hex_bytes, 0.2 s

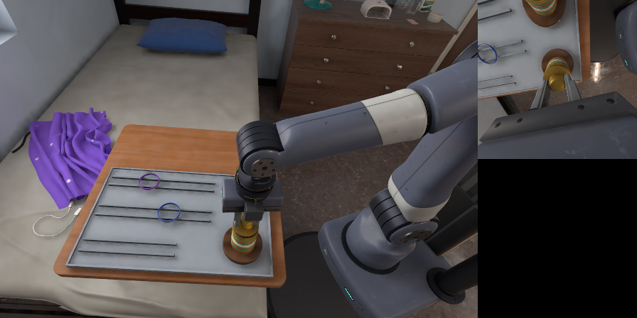R 52 505 285, 0 100 2, 100 0 7, 31. Base. Camera 644, 5 74 68, 100 -7 0

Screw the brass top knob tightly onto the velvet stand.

7F78028037F87FBCEAC73800800800
